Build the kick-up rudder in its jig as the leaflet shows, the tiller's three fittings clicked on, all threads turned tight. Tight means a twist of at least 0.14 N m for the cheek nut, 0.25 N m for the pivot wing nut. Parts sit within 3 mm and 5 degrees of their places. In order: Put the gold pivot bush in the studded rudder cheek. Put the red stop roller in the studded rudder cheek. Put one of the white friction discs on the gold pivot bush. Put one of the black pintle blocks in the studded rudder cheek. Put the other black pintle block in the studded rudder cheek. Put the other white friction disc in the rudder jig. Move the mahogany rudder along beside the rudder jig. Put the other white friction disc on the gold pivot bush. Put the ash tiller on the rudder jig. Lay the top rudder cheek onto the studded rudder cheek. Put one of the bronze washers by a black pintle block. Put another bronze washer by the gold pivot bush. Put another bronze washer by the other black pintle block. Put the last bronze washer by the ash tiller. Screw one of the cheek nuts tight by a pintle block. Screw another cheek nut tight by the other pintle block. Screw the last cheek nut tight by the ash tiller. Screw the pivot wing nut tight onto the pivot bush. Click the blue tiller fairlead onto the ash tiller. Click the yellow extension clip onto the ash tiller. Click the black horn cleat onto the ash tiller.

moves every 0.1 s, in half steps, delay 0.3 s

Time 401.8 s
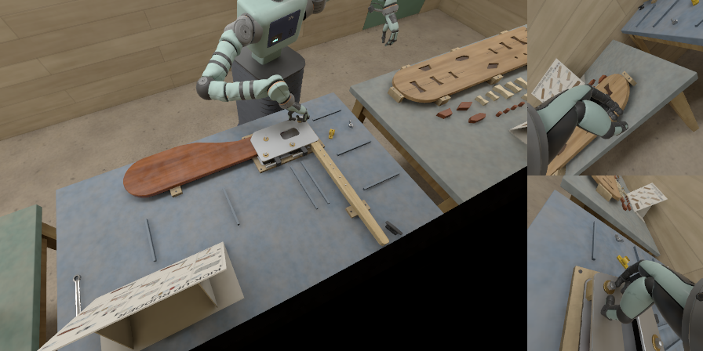C559 R530700436500600500599500484009t515524591i514555592m505537562e438668454 L641674540500600499454501589012t513473604i518448605m503448605e619625634

R479496527500484500500
R463496495500486500500t503503498
R473498466500486500500t501501499
R494500452500486500500
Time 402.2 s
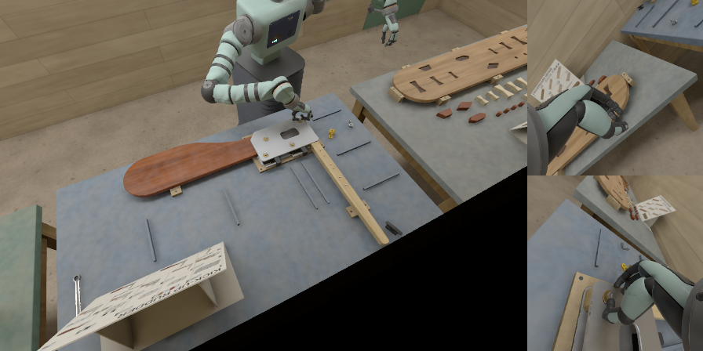C559 R534700442500600500600500496010t513523592i515555592m505537562e439668454 L641674540500600500455500589012t513473604i518448605m503448605e619625634

R506500464500490500500
R512498488
R508496503
R502496505
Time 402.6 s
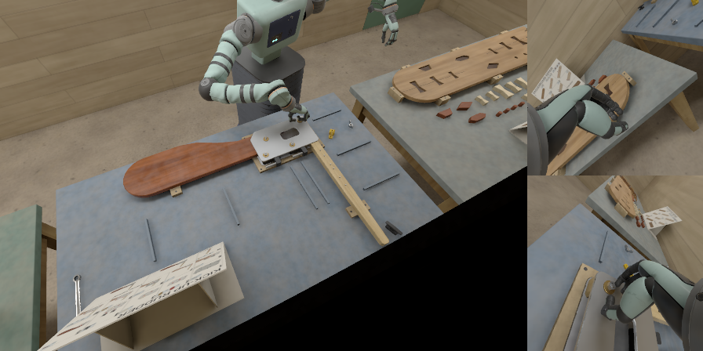C559 R531700435500600500600500507009t515524590i514555592m505537562e440669454 L641674540500600500454500589012t513473604i518448605m503448605e619625634

hold
hold
hold
hold
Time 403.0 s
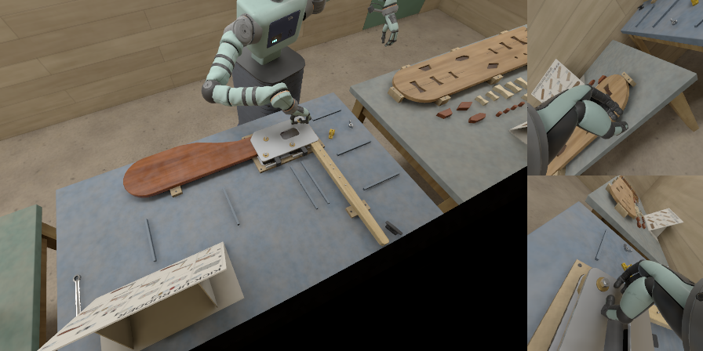C559 R532700435500600500600500508009t515524590i515555592m505537562e441669453 L641674540500600499455501589012t513473604i518448605m503448605e619625634

hold
R513496514
R524496529
R515498542
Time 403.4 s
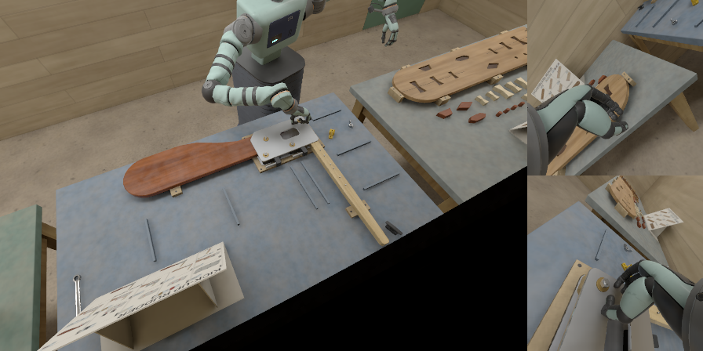C559 R532700435500600500600500508009t515524590i515555592m505537562e441669453 L641674540500600500455500589012t513473604i518448605m503448605e619625634

R497498546t501501500
R477498526
R467496495t505503498
R479496468t501501499
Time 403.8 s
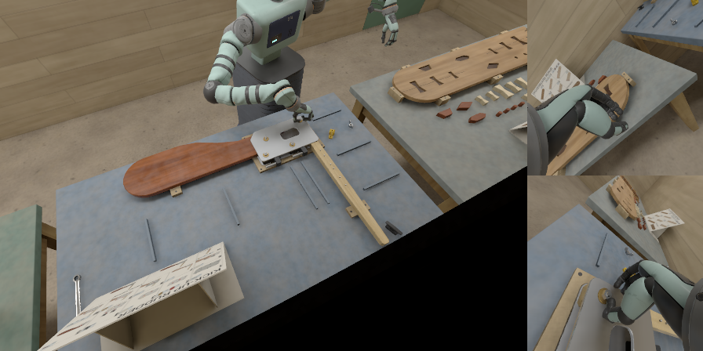C559 R535700440500600499600500508011t510522592i515555592m505537562e441669453 L641674540500600500455500589012t513473604i518448605m503448605e619625634

R500498456
R521500477
R534500513
R520496539
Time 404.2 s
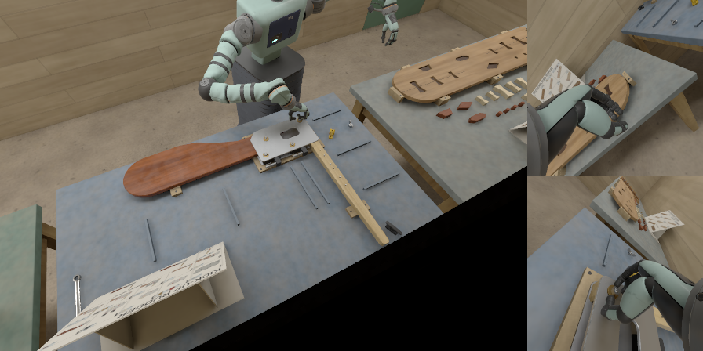C559 R531700438500600500600500508010t515524590i514557592m505537562e440668454 L641674541500600499454501589012t513473604i518448605m503448605e619625635

R497494547
R476494529
R466494498t507503499e474500510
R478496466t502502500
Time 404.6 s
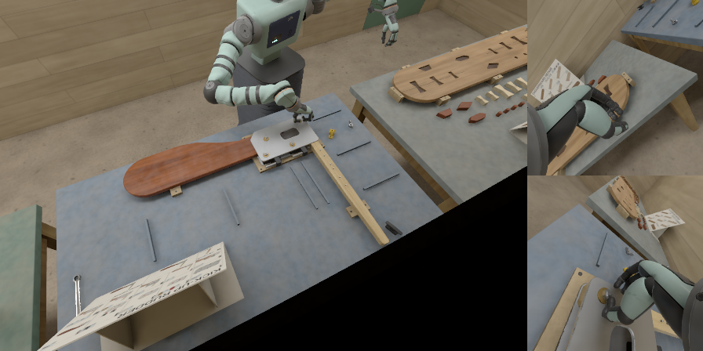C559 R534700441500600500600500508011t509522591i515555592m505537562e441669453 L641674539500600500455500589012t513473604i518448605m503448605e619625634

R501500453t500501500
R522502477t499500500
R533500514
R518494540
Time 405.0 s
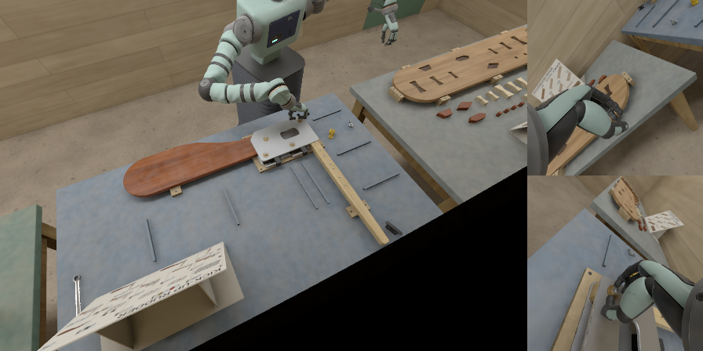C559 R531700438500600500600500508009t515525590i514557592m505537562e440669454 L641674541500600499454501589012t513473604i518448605m503448605e619625635

R497494547
R478496528t505502499
R465496496t507504499
R478496466t503502499
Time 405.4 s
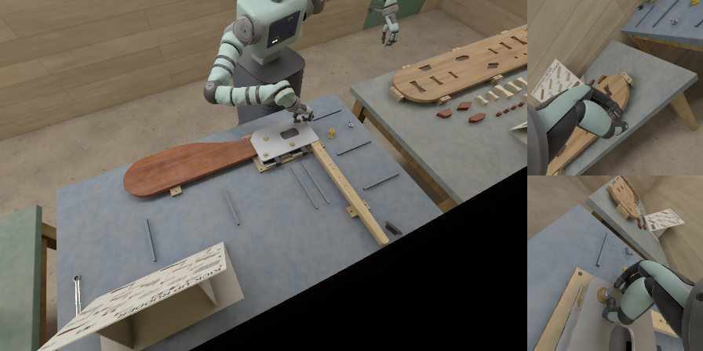C559 R535700440500600499600500508011t509522591i515555592m505537562e441669453 L641674539500600500455500589012t513473604i518448605m503448605e619625634

R499498454t501501500
R521502477t499500500
R535500515
R521496541
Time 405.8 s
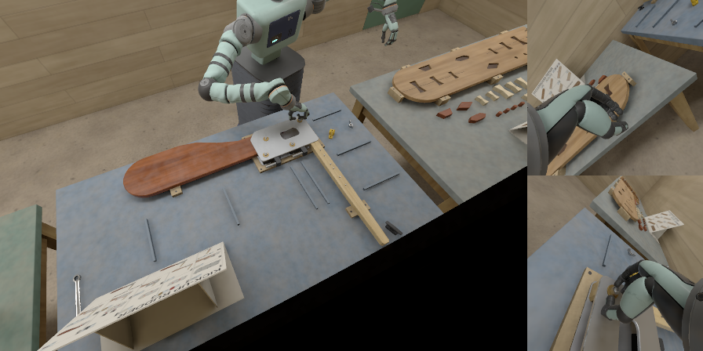C559 R531700436500600500600500508009t515525590i514555592m505537562e440668454 L641674541500600499454501589012t513473604i518448605m503448605e619625634

R496494548
R475494527t506502499
R466496498t508503499
R477498469t504502499
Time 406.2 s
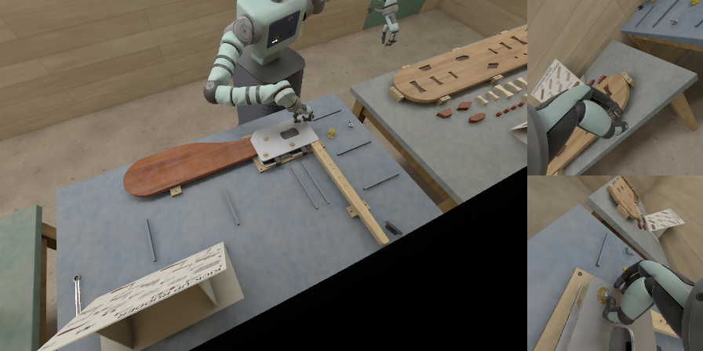C559 R535700440500600499600500508011t507522591i515555592m505537562e441669453 L641674539500600500455500589012t513473604i518448605m503448605e619625634

R497498455t501500500
R508500470
R512500497
R507496515t499500500
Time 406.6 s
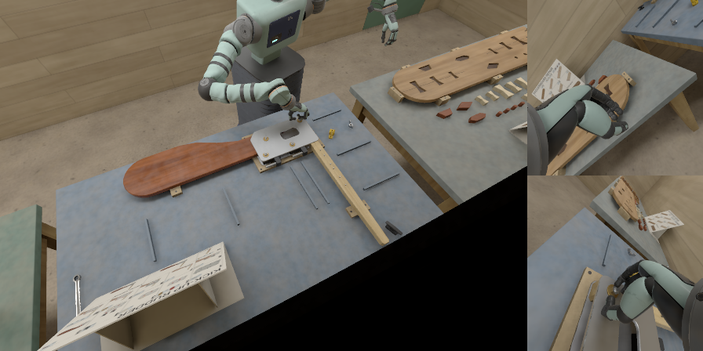C559 R531700437500600500600500508009t515525590i514556592m505537562e439668454 L641674541500600499454501589012t513473604i518448605m503448605e619625635

R501494522
R498496514
hold
hold
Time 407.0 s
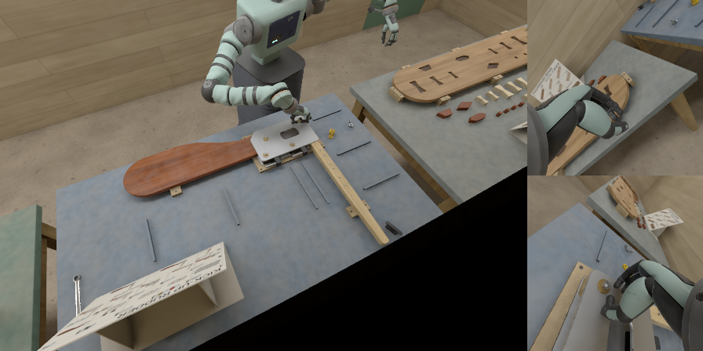C559 R533700437500600500600500508009t515524590i515555592m505537562e440668453 L641674540500600500455500589012t513473604i518448605m503448605e619625634

hold
hold
R501498508500506500500t500504500i500495500
R506498513502512499500
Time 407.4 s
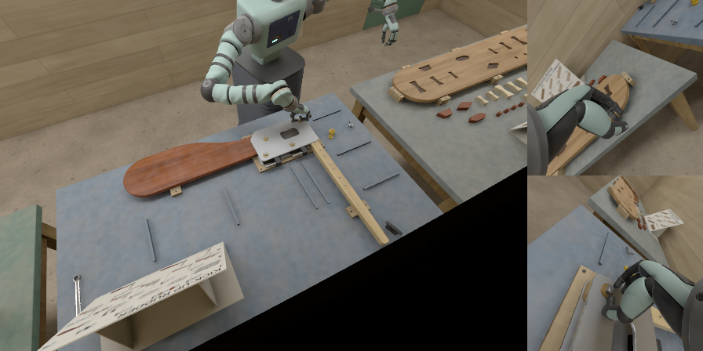C559 R533700438500600500600500508009t514524590i515555592m505537562e440668453 L641674540500600500455500589012t513473604i518448605m503448605e619625634

Ri501495500
Rt501499500i501495500
Ri501495500
R502498504i500495500
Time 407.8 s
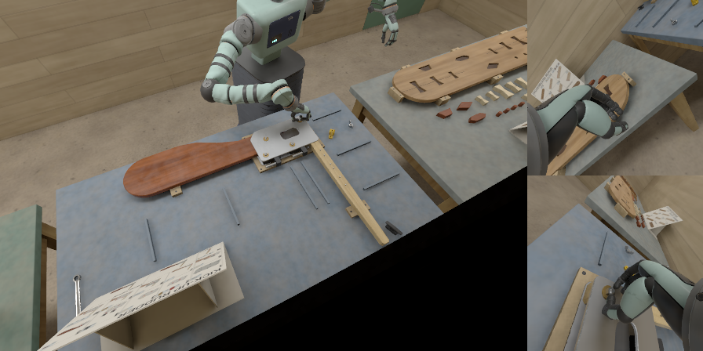C559 R533700439500600500600500503006t513525591i515551592m505537562e440668453 L641674540500600500455500589012t513473604i518448605m503448605e619625634

Rt501501499i500499499
Rt501508496i501495496m500500499
Rt502515493i503489492m500500497
R499496503498502501500t502519490i503485489
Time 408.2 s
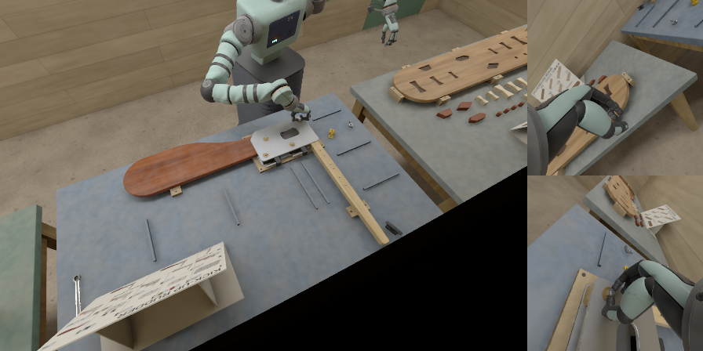C559 R534700439500600501600500503005t514524591i516546592m505537562e440668453 L641674540500600500455500589012t513473604i518448605m503448605e619625634

R499496503498512501500t502518491m500500497
R498498501500524500500t503519490i504484489m500500497e497504503
R498498501500532500500
R498498501500538500500m500500497
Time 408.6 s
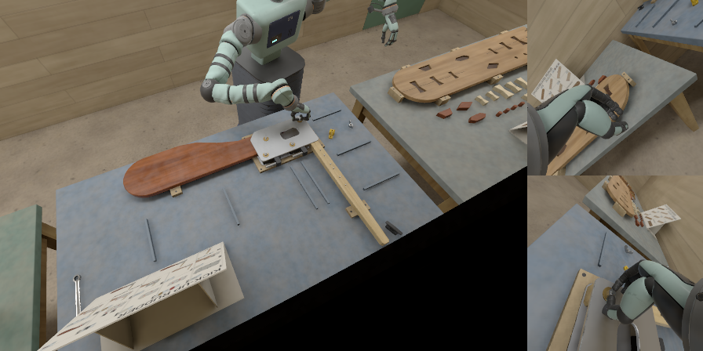C559 R533700439500600500600500499003t514526591i516547592m505537559e440668453 L641674540500600500455500589012t513473604i518448605m503448605e619625634

R498498501500540500500
R498498501500540500500
R498498501500540500500m500500498
R498498501500540500500
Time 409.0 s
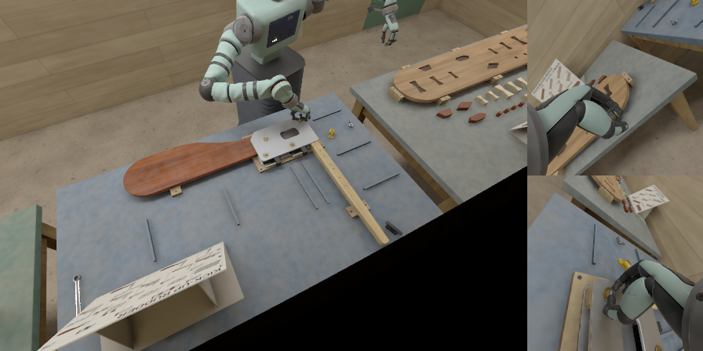C559 R533700439500600500597500475003t514526591i515547592m505537556e438667454 L641674540500600500455500589012t513473604i518448605m503448605e619624634

R498498501500540500500
R498498501500540500500m500501498
R498498501500540500500
R498498501500538500500
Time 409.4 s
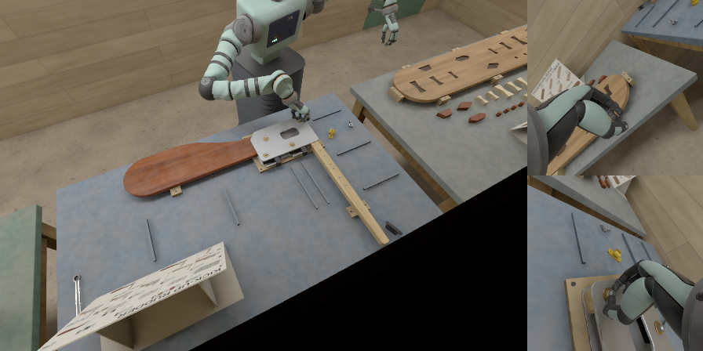C559 R533700439500600500585500447003t513526591i515547592m505537554e440665453 L641674540500600500455500589012t513473604i518448605m503448605e619624634

R498498501498530501500
R498498501498520501500
R500498500500510500500
R500498500500504500500
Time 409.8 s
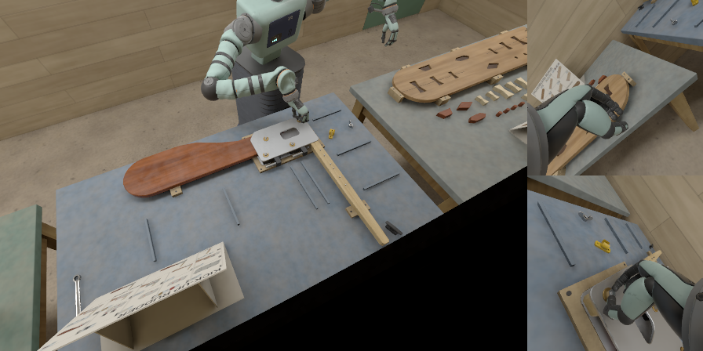C559 R533700439500600500566500425004t513526591i515546592m505538553e443665452 L641674540500600500455500589012t513473604i518448605m503448605e619624634

hold
hold
R500498500500484500500t503515493i503487492
R500498500500472500500t501505498i501495498
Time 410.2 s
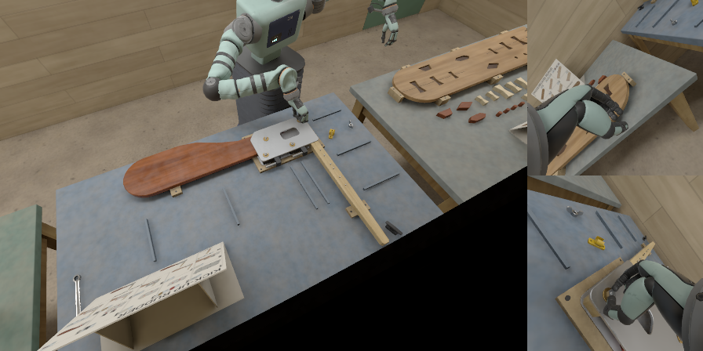C559 R533700439500600500560500420004t513526591i515546592m505538553e444665452 L641674540500600500455501589012t513473604i518448605m503448605e619624634

R501496502500480500500t500499500i500501500
R500496500500488500500t499499500i500502500
R496498500500478500500t500498500i500503500
R489498501500468500500t500497500i500503500
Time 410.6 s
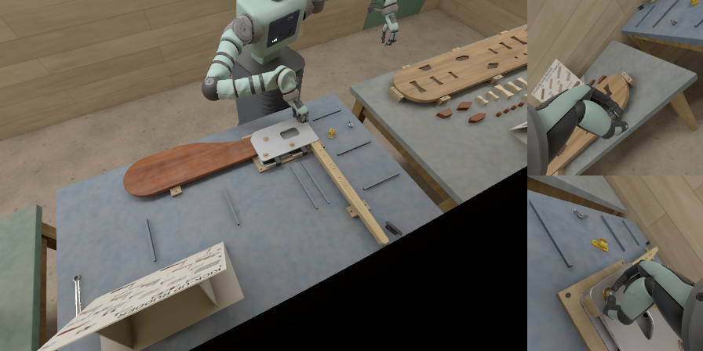C559 R533700439500600500570500428004t513525591i515546592m505538553e442665452 L641674540500600500455500589012t513473604i518448605m503448605e619624634

R491498500500476500500t500495500i499506499m500500502
Rt501498499i499506499m500499505
R496498502500498500500t501502499i499505499m500498506
Ri500502500m500499506
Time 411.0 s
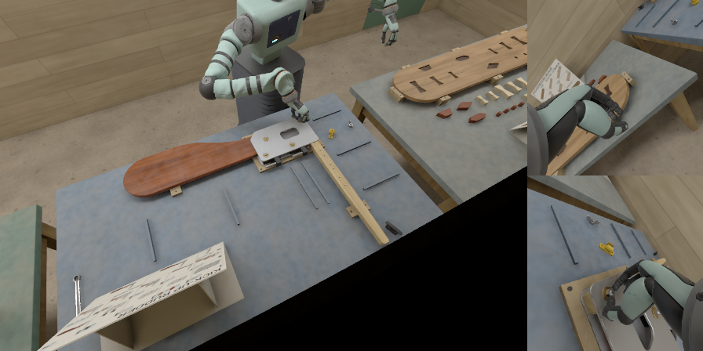C559 R532700439500600500581500441009t513523591i515550592m505538553e438664453 L641674540500600500455500589012t513473604i518448605m503448605e619624634

R499496503m500500505
hold
Rm500500502
hold
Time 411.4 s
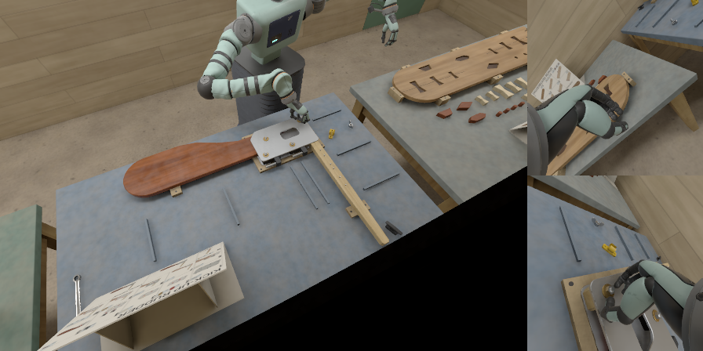C559 R532700439500600500582500443010t514523590i515555591m505536559e438664453 L641674540500600500455500589012t513473604i518448605m503448605e619624634

R498498501500502500500t501502500i500497500m500500501
R503498501500514500500t500504500i500495500
R510498502500526500500
R507498501500520500500t500503500i500495500
Rt501498500i501495500
